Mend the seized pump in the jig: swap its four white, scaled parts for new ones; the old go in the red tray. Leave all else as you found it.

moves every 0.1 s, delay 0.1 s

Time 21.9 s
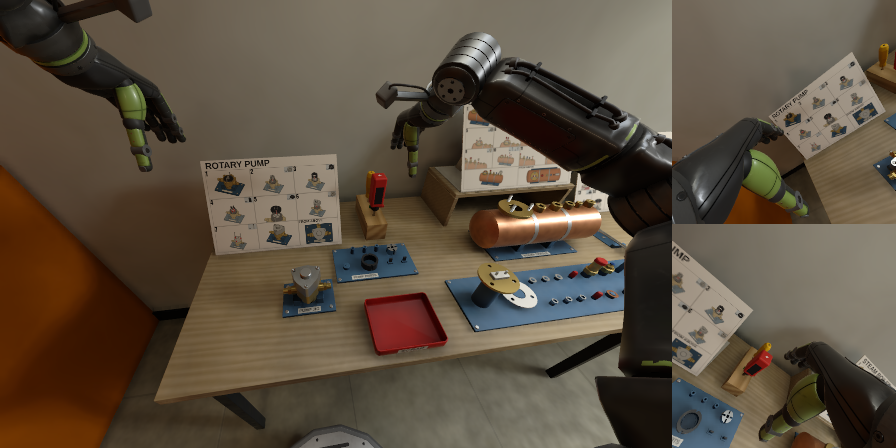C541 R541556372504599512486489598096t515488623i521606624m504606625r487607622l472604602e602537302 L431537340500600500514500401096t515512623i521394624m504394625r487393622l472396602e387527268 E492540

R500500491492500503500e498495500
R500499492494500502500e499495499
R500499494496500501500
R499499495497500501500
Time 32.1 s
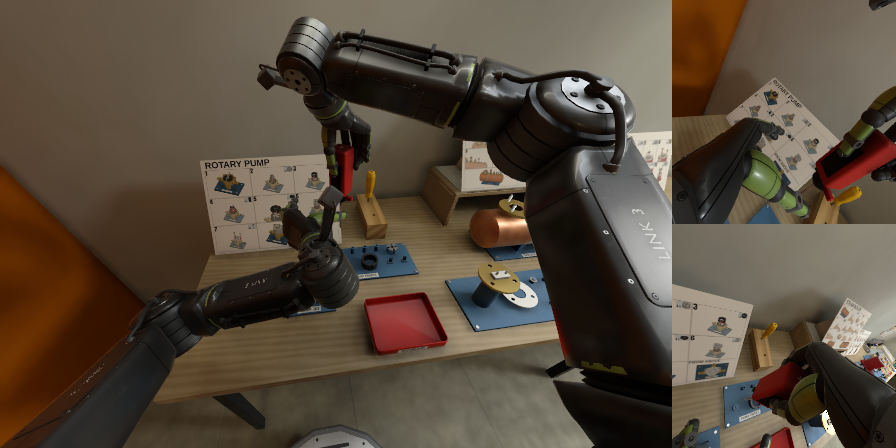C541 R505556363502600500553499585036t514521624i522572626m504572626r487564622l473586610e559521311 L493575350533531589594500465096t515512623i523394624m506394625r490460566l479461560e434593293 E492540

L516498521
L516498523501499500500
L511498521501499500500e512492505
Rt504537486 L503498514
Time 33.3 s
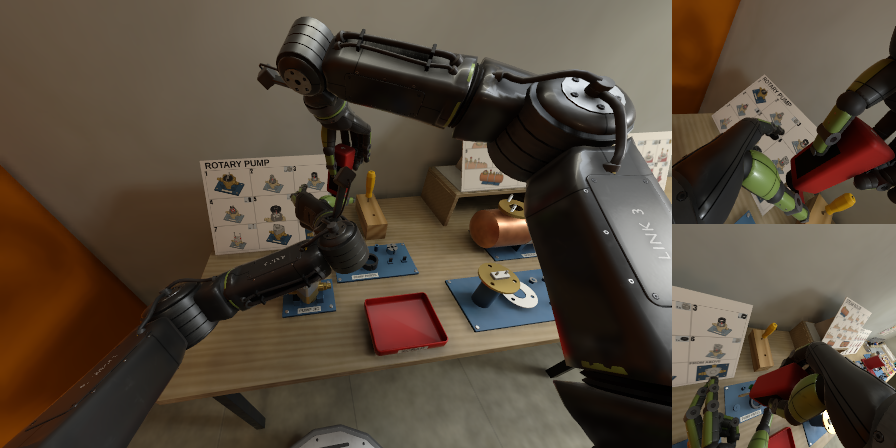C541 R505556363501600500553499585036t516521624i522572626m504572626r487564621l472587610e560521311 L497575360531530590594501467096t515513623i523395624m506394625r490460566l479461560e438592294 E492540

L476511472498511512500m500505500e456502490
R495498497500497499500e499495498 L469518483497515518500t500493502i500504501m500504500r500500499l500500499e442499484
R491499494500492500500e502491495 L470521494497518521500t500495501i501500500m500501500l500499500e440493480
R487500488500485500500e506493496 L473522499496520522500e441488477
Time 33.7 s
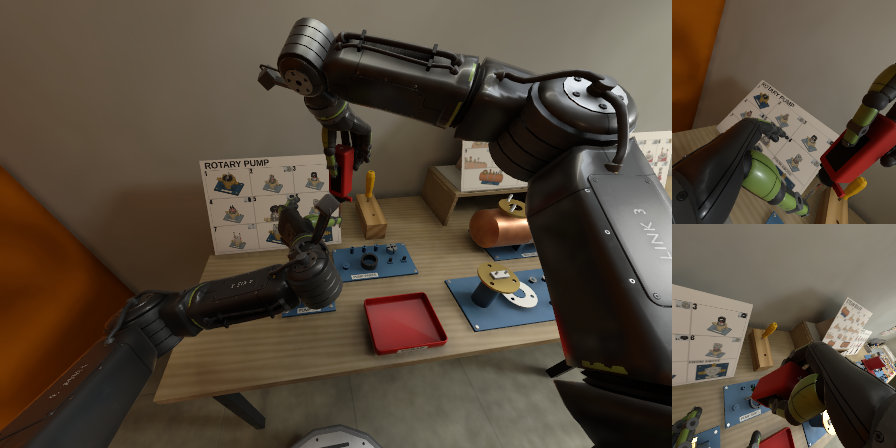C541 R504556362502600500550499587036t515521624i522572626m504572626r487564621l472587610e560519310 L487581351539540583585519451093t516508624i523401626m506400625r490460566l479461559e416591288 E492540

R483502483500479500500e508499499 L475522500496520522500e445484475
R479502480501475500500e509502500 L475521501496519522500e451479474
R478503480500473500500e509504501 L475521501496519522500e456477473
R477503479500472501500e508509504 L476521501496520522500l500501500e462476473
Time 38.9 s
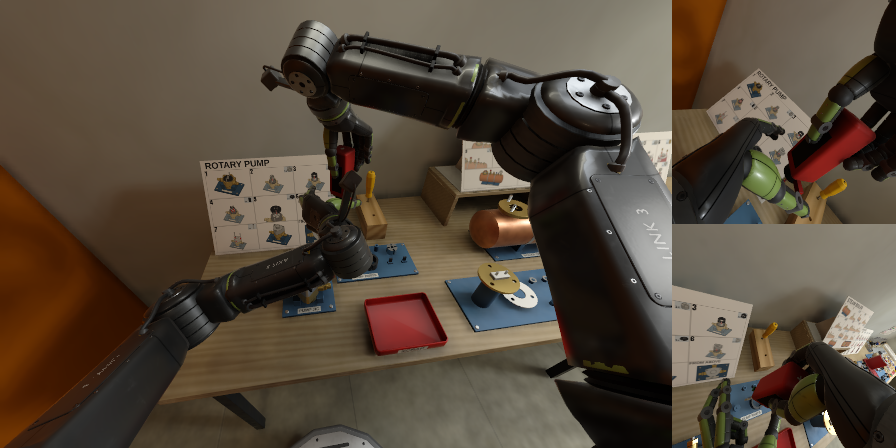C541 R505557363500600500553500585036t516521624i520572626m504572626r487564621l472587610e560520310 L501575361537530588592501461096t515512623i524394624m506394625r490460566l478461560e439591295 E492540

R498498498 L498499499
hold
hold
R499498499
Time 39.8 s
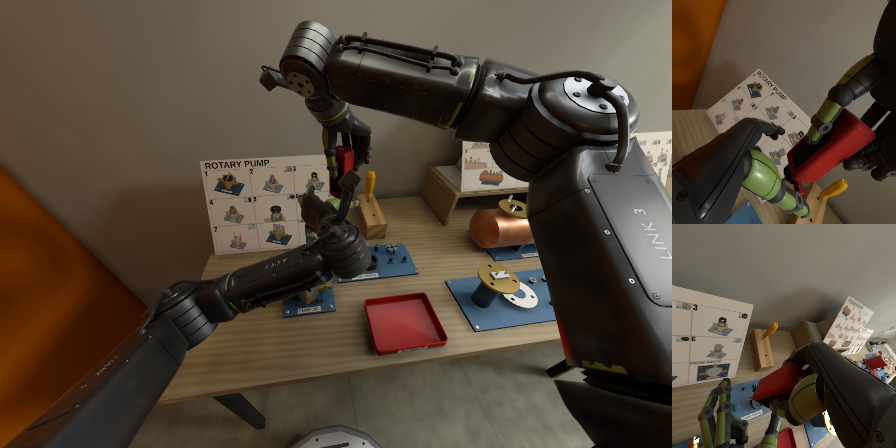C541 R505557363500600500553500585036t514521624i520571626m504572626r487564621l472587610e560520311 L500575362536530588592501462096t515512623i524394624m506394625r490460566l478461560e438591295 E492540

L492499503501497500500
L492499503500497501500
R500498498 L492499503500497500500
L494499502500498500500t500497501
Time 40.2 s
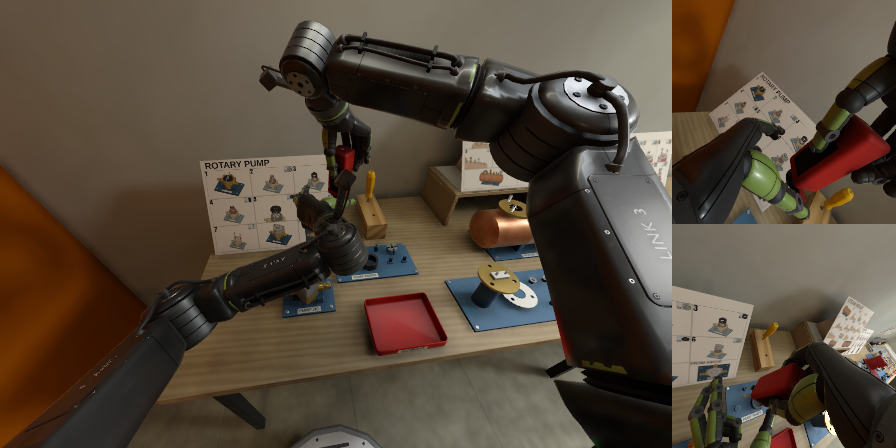C541 R504557363500600501553500585036t515521624i520572626m504572626r487564621l472587610e560520311 L497576363532530590594502466096t515515622i524394624m506394625r490460566l479461560e437591295 E492540

L496499501
L498498500t501494502
hold
Lt502493503
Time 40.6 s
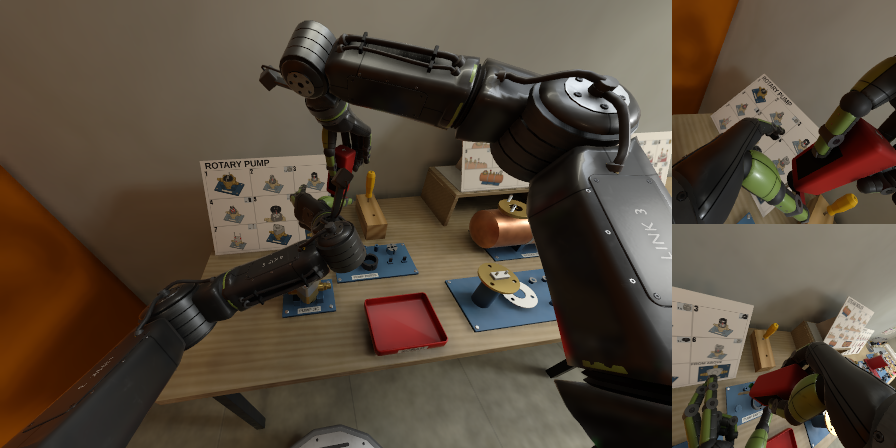C541 R504557363499600501553500585036t516521624i520572625m504572626r487564621l472587610e560520311 L496576364531530590594502466096t514515622i524394624m506394625r490460566l478461560e437591295 E492540

hold
Lt503492503
L502498498501499501500t502496501i500514501m500512500
L508497495503498504500t501500500
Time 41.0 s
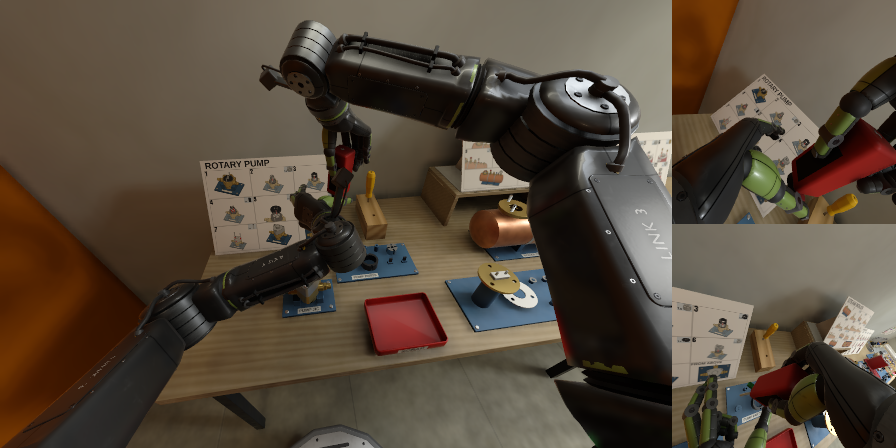C541 R504557363500600501553500585036t516521624i520572625m504572626r487564621l472587610e560520310 L496576364531530590594503467096t515512623i524399625m506397625r490460566l478461560e438591295 E492540

L513497493504497506500i500512500m500512500
L515497492505497507500t500494502i500496500m500498500r500500499
L515497492505498507500t500486503i499499501m500501500r500500498l500499498
L514497492504498507500t500482503i499503501m500504500r500500497l501500497e511490505
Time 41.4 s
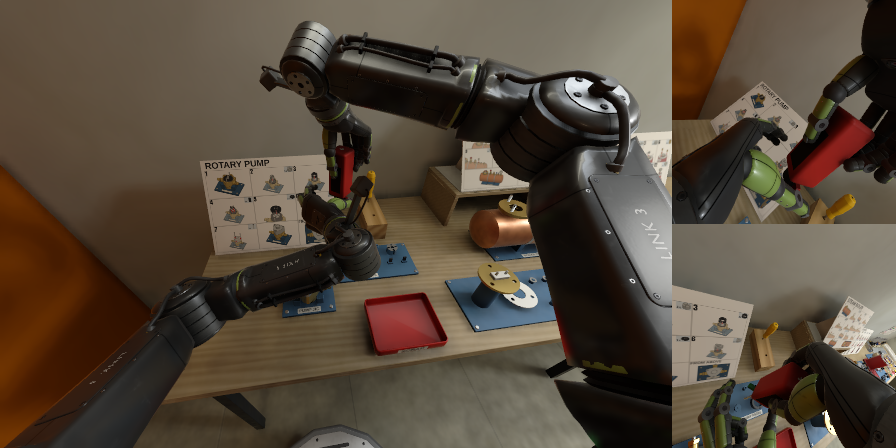C541 R505557363500600500553500585036t516521624i520572626m504572626r487564621l472587610e560520311 L502575361524526593595515471086t515506625i524405626m506404625r490460566l478461559e443589296 E492540

L510497493503498505500t500492500i500503500m500505500r500500501l501500500e507488506
Rt501537487 Lt500497498m500504500e503493503
Lt499504498i500500499l500500502
Lt500500499i500502499
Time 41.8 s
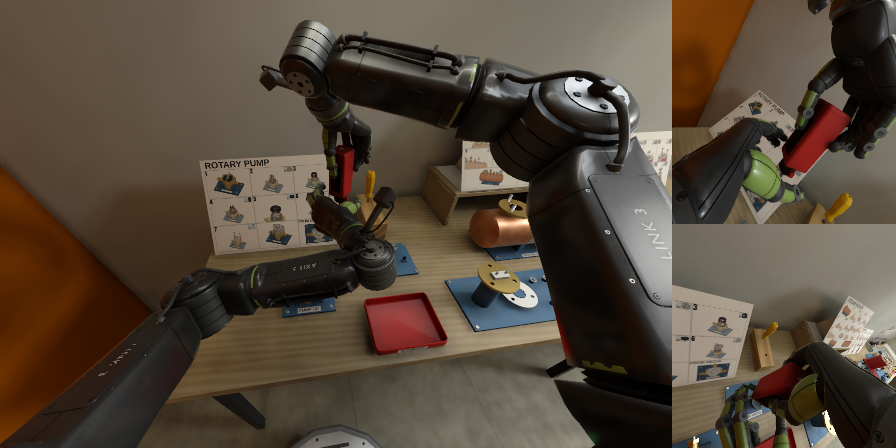C541 R505557363500600500553500585036t515521624i520572626m504572626r487564621l472587610e560520310 L504574360521525594594520474072t515496625i524408626m506410625r490460566l479461559e446586297 E492540

Lt500496500i500503500m500505500
Li500504500
Lt500495500i500505500m500505500
Lt500495500m501505500
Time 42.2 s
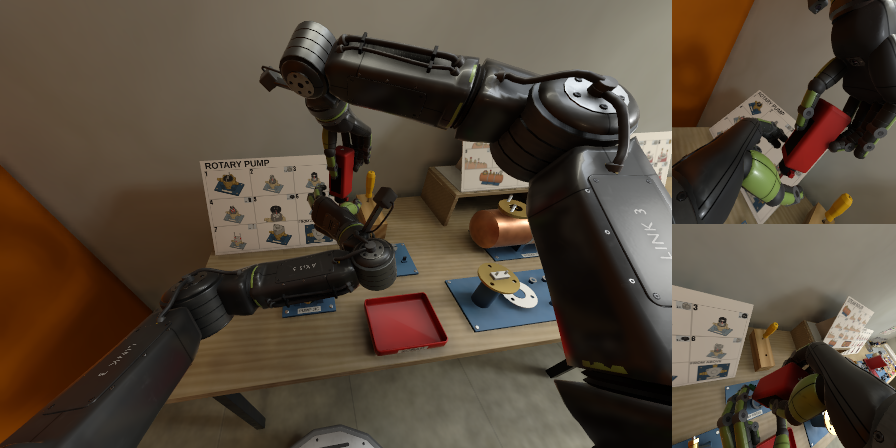C541 R505557363500600500553500585036t515521624i520571625m504572626r487564621l472587610e560520311 L504574360521525594594520473065t515493624i524413626m506415625r490460566l479461560e446586297 E492540

Li500505500m501505500
Lt500496500i500505500m500505500
Lt500496500i500505500m500505500
Lt500496500i500505500m500505500
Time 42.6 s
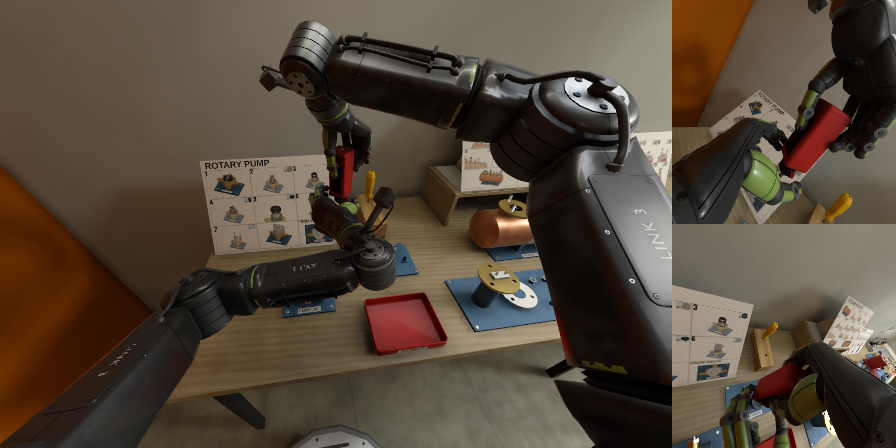C541 R505557363500600500553500585036t515521624i520571625m504572626r487564621l472587610e560520311 L504574360521525594594519473054t515488624i524419625m506421625r490460566l479461560e446586297 E492540

Lt500496500i500505500m500505500
Lt500496500i500505500m500505500
Lt500496500i500505500m500505500
Lt500496500i500499500m500505500
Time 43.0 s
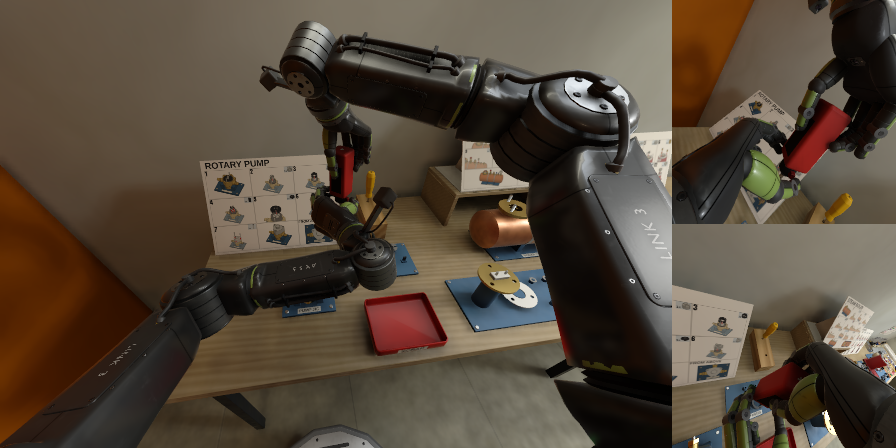C541 R505557363500600500553500585036t514521624i520571625m504572626r487564621l472587610e560520311 L504574360521525594594519473042t515483624i524424626m506428625r490460566l479461560e446586297 E492540

Lt499500500i500499500m500505500
Lt500501500m500505500
Lm500505500
Lm500505500
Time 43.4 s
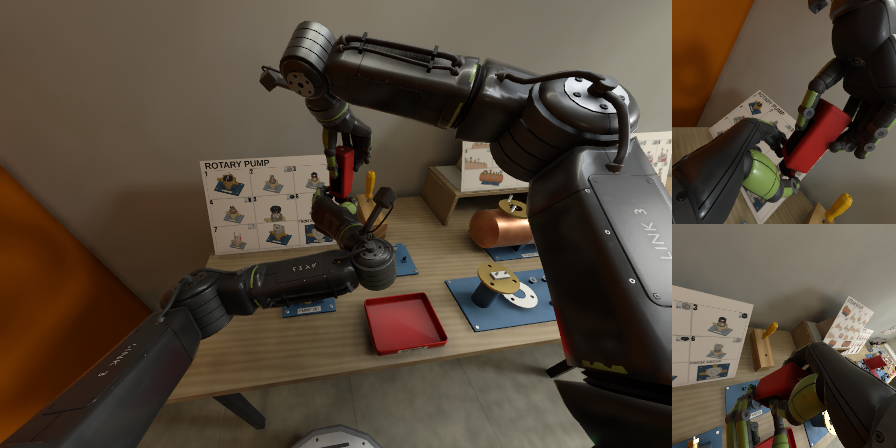C541 R505557363500600500553500585036t514521624i520571625m504572626r487564621l472587610e560520311 L504574360521525594594519473040t515483624i524423626m506434625r490460566l479461560e446586297 E492540

Lm500505500
Lm500506500
Lt500495500i500502500m500502499r500500499
Lt500491499i500504499m500502498r500500497l500500498
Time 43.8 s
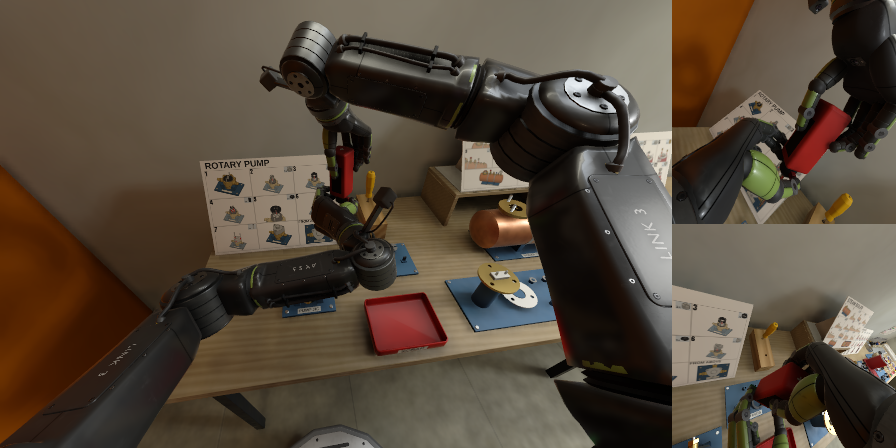C541 R505557363500600500553500585036t514521624i520571625m504572626r487564621l472587610e560520311 L504574360521525594594519473038t515484625i524424626m506438626r490460566l479461560e446586297 E492540

Ll501500497
Rt504537487i501477493 Lt500491499i500505499m500505498r500500497
Lt500491499m499506498r500500497l501499497
Lt501489499i499506500m499507498r500500497
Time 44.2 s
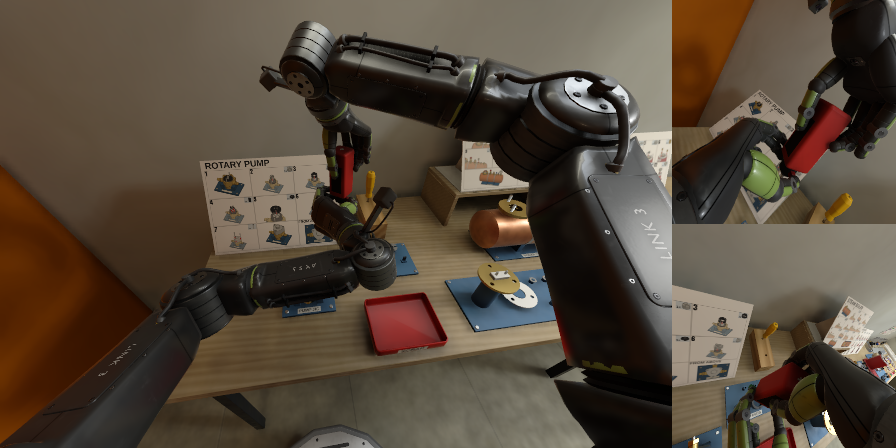C541 R505557363500600500553500585036t514521624i521571626m504572626r487564621l472587610e560520310 L504574360521525594594519473036t515482624i524424625m507437625r490460563l479461557e446586297 E492540

Lt501489498r500500497l500500498
Lt500494499i500503500m500503499r500500499
Lt500501500i501500500m501500500r500500502l500500501
Lt500502500i500497500m501497500r500500502
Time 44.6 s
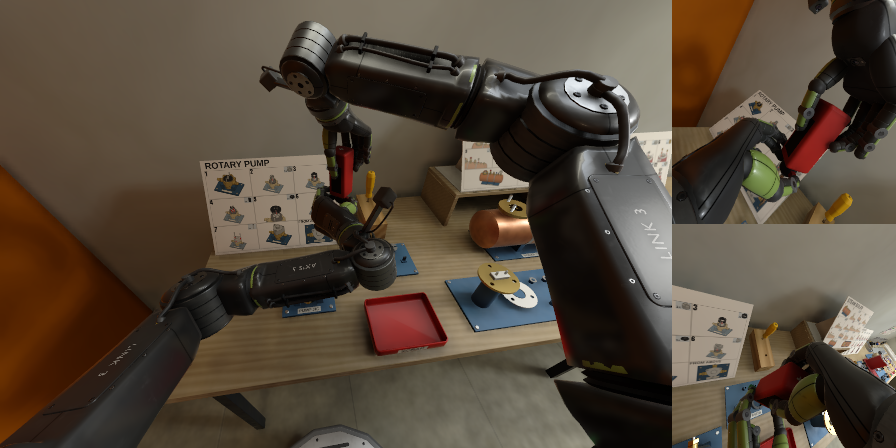C541 R505557363500600500553500585036t515521624i522571626m504572626r487564621l472587610e560520311 L504574360521525594594519473037t515483625i524424626m506437626r490460561l479461555e446586297 E492540

Lt500504500i500496500m500495500
Lt500510499i500489499m500483499r500500501l500500501
Lt500506500i500492500m500481500r500500502l500500502
Li500498500m500487500l500501502
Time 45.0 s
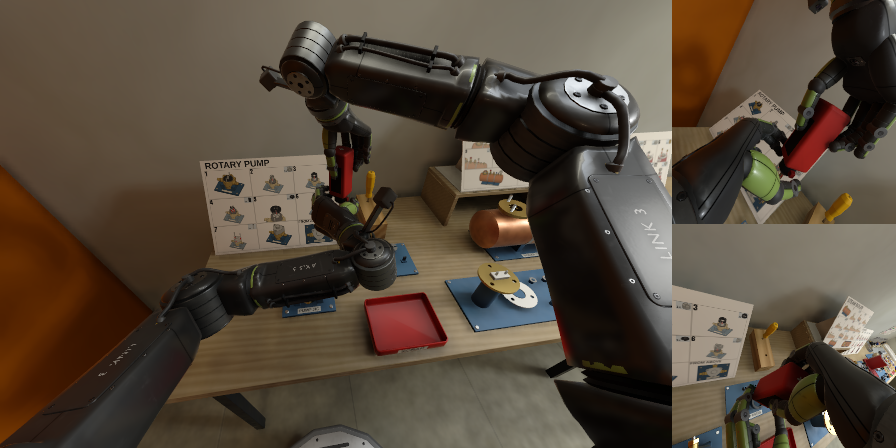C541 R505557363500600500553500585036t515521624i522571626m504572626r487564621l472587610e560520311 L504574360522525594594519473057t515490624i524415625m507422625r490460563l479460557e446586297 E492540

Lt500499500i500503500m500496500r500500502l500500502
L498499496t500510500i500492500m500489500r500500502l500500502
L496499491t500517500i500483500m500482500
L491499484e492507497
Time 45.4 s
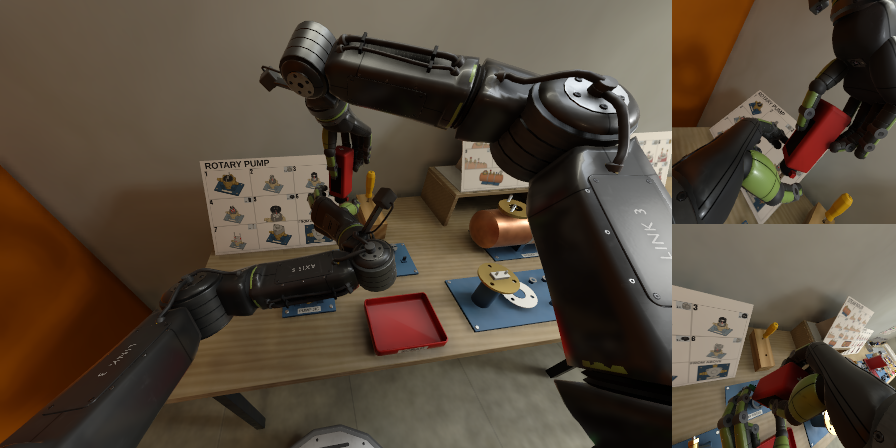C541 R505557363500600500553500585036t515521624i522571626m504572626r487564621l472587610e560520310 L504574358522525594594519473077t515499625i524407626m507407626r490460565l478461559e445587297 E492540

Rt505537487 L485499475e489519491
L479503474499504504500e479527485
L472511479497509510500e462525482
R497498497500498500500 L469517488496514516500e447513482
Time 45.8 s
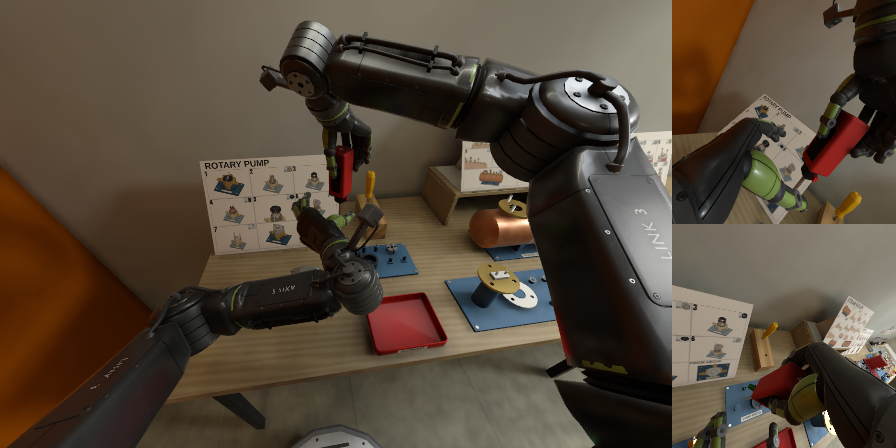C541 R505557363500600500553500585036t516521625i522571626m504572626r487564621l472587610e560520311 L495577348526529592591525466092t515507624i524399625m507399626r490460566l478461559e434596292 E492540

R494499495500494500500 L470520496495517519500e439499482
R489500490500488500500e504498499 L471521501493518520500e438489481
R483501484501481500500e507499499 L472522502493518521500e440482478
R480502480501475500500e509501500 L473522502493518521500e444478476
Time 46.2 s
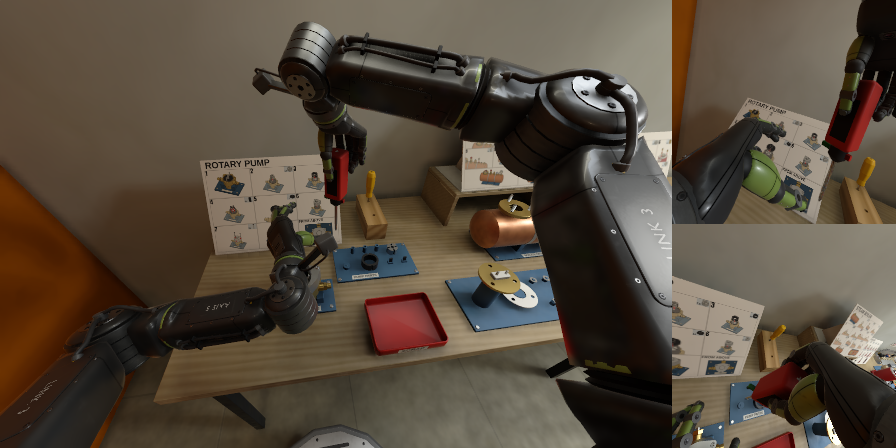C541 R499558358500600501532499595036t516521625i522571626m504572626r487564621l472587610e562520310 L481589348538550578563548439092t515507624i524399625m507399625r490460566l478461559e408592283 E492540

R478502479500473500500e509503501 L473521503493518520500e449474474
R478502479500472500500e507505502 L474521503493518520500e455472474
R478503480500472500500e507506502 L474522503493518520500
R478503479500472501500t502538486 L474522504493518520500
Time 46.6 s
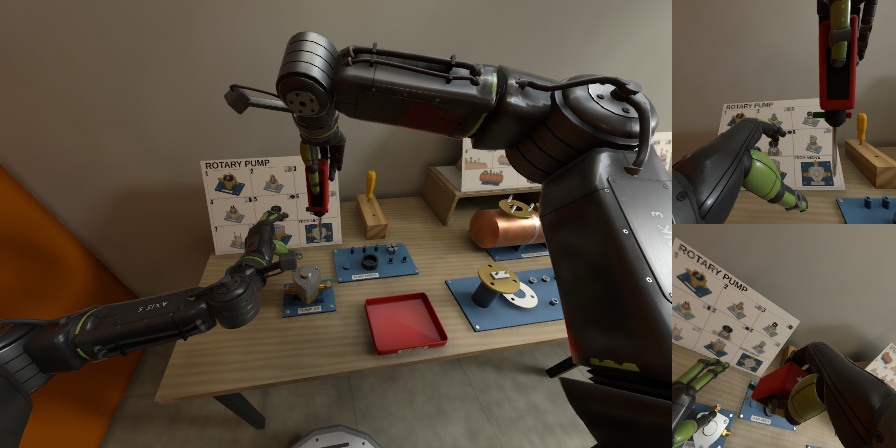C541 R490560351500600501495499600036t516521625i522571626m504572625r487564621l472587610e566522311 L471599349538568563532554422092t515507624i524399625m507399625r490460566l478461559e389581272 E492540

R477502479500473501500 L475521504493519521500
R478503479500473500500 L475522504493519521500
R478503479500472500500 L475522504493518520500
R481506482500475501500 L477522503493518520500e493471497
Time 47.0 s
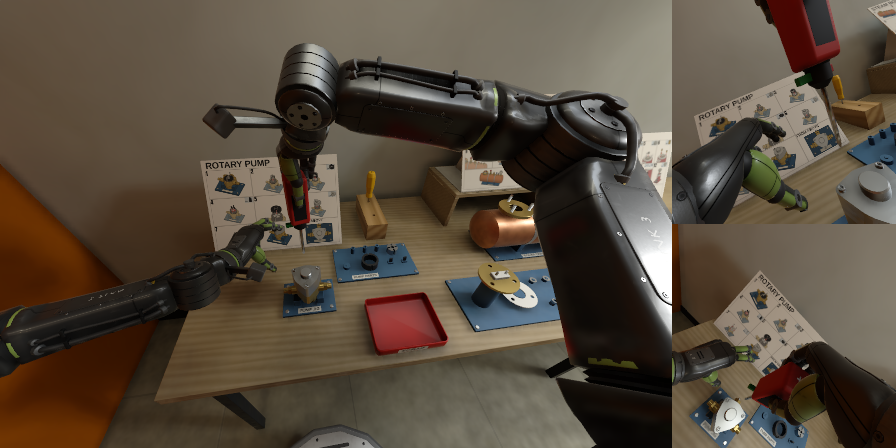C541 R479562342500600502453499588036t516521624i522571626m504572625r487564621l472587610e566526313 L459610351529585544491548413092t515507624i524399625m507399625r490460566l478461559e380569264 E492540

R487509486500482501500 L479521503493517520500e497467503
R493510491500490501500 L482517503495514516500e501472506
R498505496500496501500 L488511502497510511500
R501501499 L493505500498506507500
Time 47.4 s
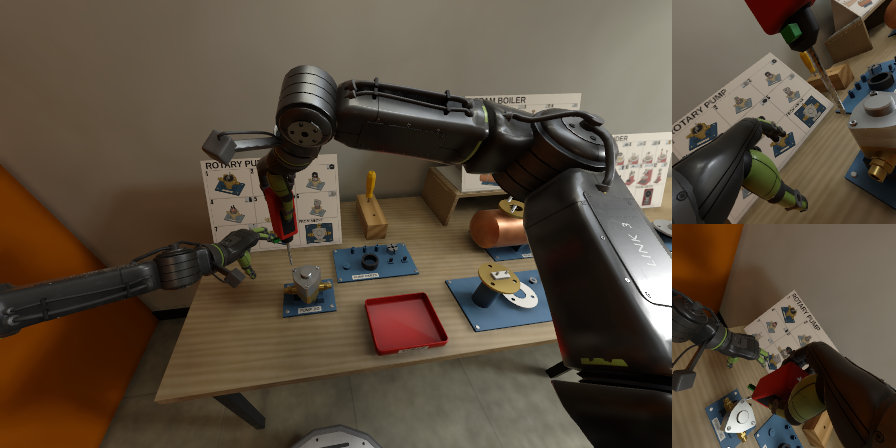C541 R475566338499600502438498578036t516521624i522571626m504572625r487564621l472587610e567530314 L450619351516593533463536415092t515507624i524399625m507399625r490460566l478461559e380557265 E492540

L498500499
hold
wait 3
R502498499
R503498499 L503499499
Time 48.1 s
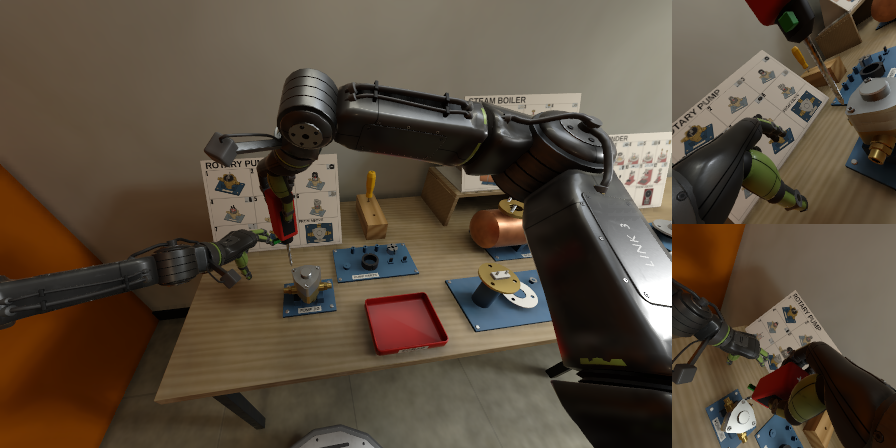C541 R475566338499600502438498579036t516521624i522571626m504572625r487564621l472587610e567530314 L449619352514594532460535415092t515507624i524399625m507399625r490460566l478461559e380556266 E492540

hold
R502498499 L502499499
hold
hold
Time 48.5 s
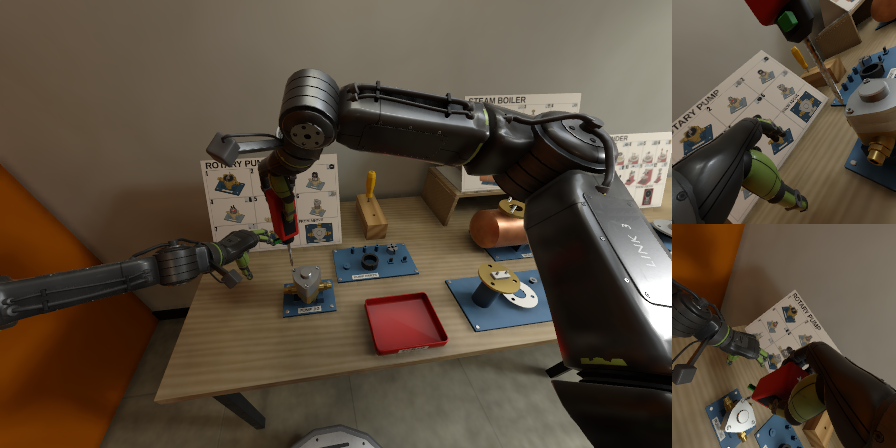C541 R475566338499600502438498579036t516521624i522571626m504572625r487564621l472587610e567530314 L450619351514594531460535415092t515507624i524399625m507399625r490460566l478461559e380556266 E492540

R501500499
R501502499499500499500
R502503500
R502502500
R502502500e500500500
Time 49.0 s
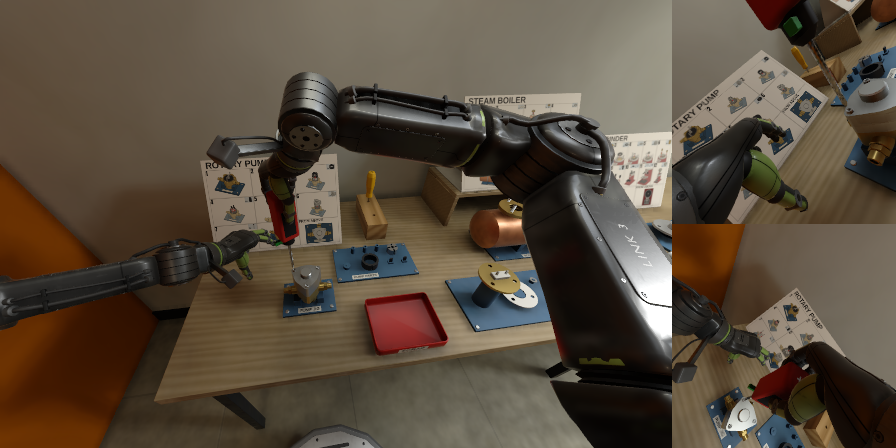C541 R476568338500600501438499579036t516521624i522571626m504572625r487564621l472587610e567531314 L450619351514594531460535415092t515507624i524399625m507399625r490460566l478461559e380556266 E492540

R501502499e500499500
R501502498
R501503498
R502507499
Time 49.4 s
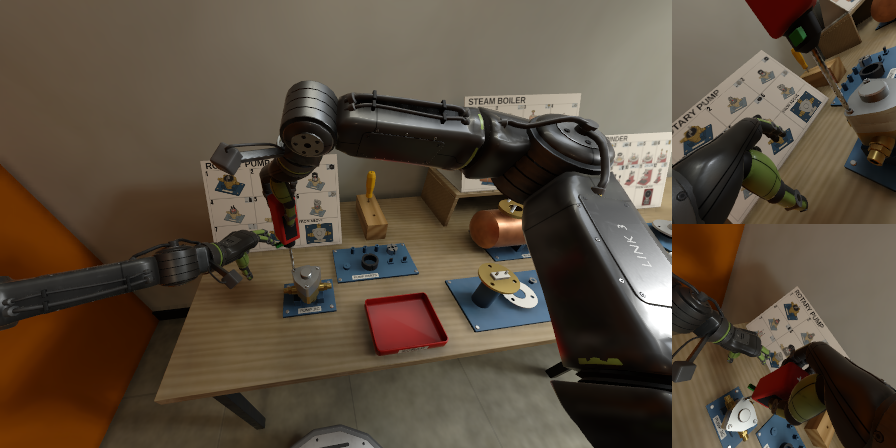C541 R476570338500600501438499579036t516521624i522571626m504572625r487564621l472587610e567531315 L450619351514594532460535415092t515507624i524399625m507399625r490460566l478461559e380556266 E492540

R502510499
R501511499
hold
Rt504539485m500487496
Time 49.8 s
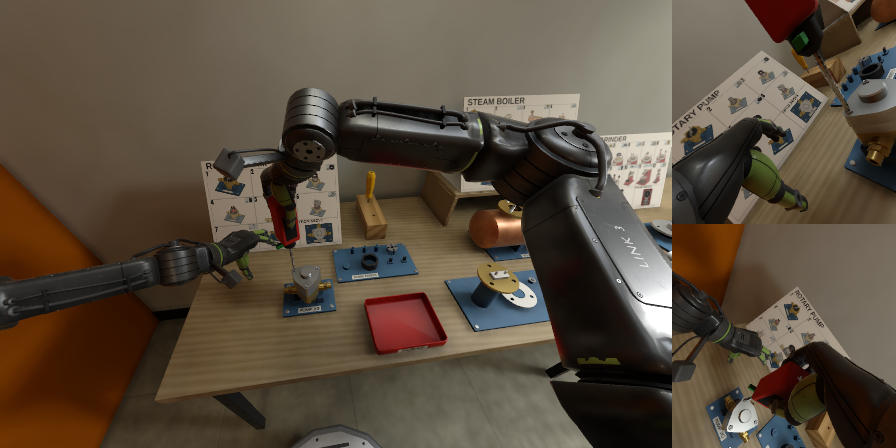C541 R475571339499600502438498579036t516521624i522571626m504571625r487564621l472587610e567532316 L449619352514594532460535415092t515507624i524399625m507399625r490460566l478461559e380557267 E492540

R502510500
hold
L501499500
hold
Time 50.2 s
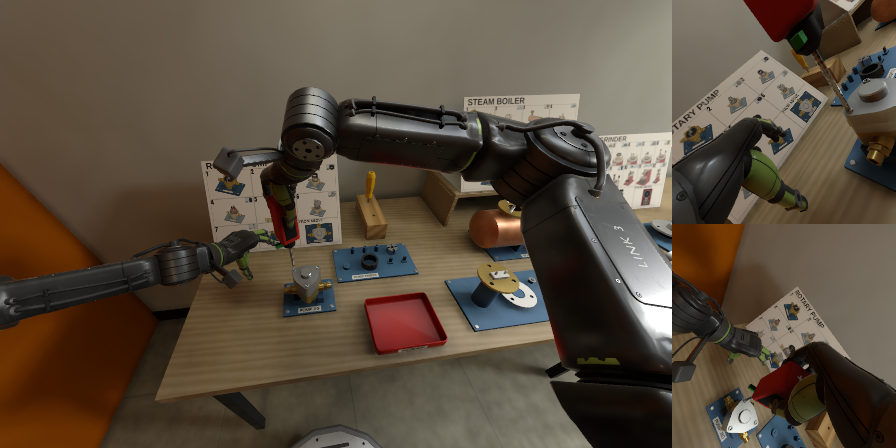C541 R475571339499600501438498579036t516521624i522572626m504572625r487564621l472587610e567532315 L449619352514594532460535415092t515507624i524399625m507399625r490460566l478461559e380557267 E492540

hold
hold
R502510499
hold
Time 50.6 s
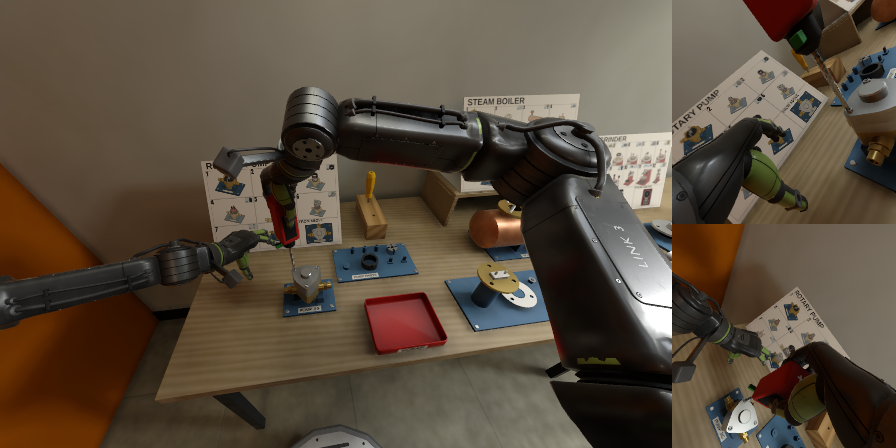C541 R475570339499600501438498579036t516521624i522572626m504572625r487564621l472587610e567532315 L450619352514594532460535415092t515507624i524399625m507399625r490460566l478461559e380557267 E492540

hold
hold
hold
hold
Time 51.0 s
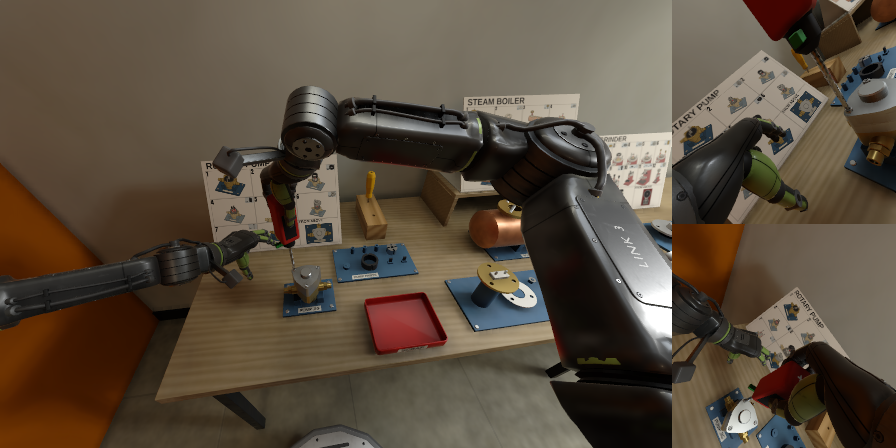C541 R475570339499600501438498579036t516521624i522572626m504572625r487564621l472587610e567532315 L450619352514594532460535415092t515507624i524399625m507399625r490460566l478461559e380557267 E492540

hold
hold
R502511499
hold
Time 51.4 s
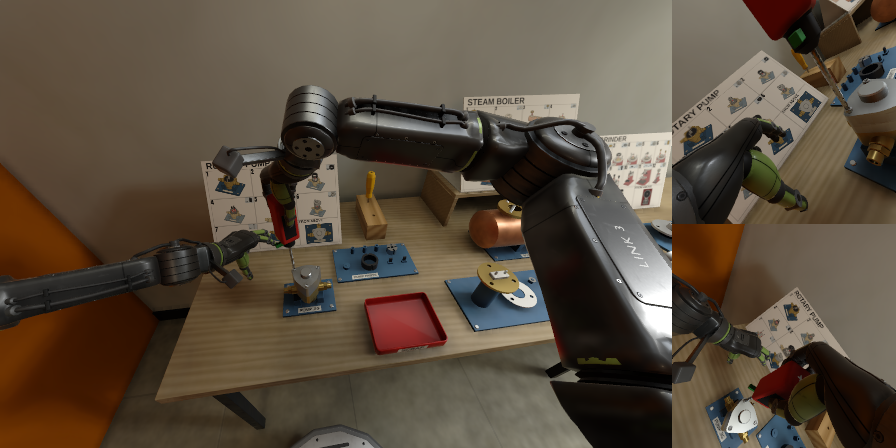C541 R475570339499600502438498579036t516521624i522572626m504572625r487564621l472587610e567532315 L450619352514594532460535415092t515507624i524399625m507399625r490460566l478461559e380557267 E492540

hold
hold
hold
hold
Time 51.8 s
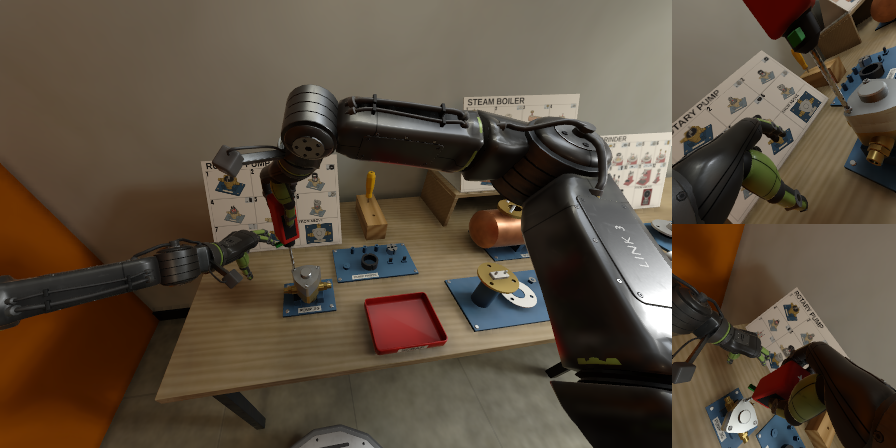C541 R475570339499600502438498579036t516521624i522572626m504572625r487564621l472587610e567532315 L450619352514594532460535415092t515507624i524399625m507399625r490460566l478461559e380557267 E492540

hold
hold
hold
R502510499
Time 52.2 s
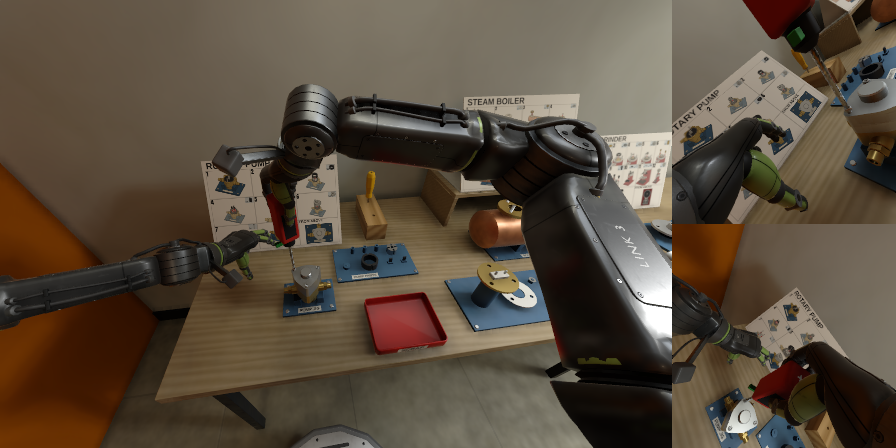C541 R475570339499600502438498579036t516521624i522572626m504572625r487564621l472587610e567532315 L450619352514594532460535415092t515507624i524399625m507399625r490460566l478461559e380557267 E492540

R502500499
R503490497499500499500
R510487488
R517488478
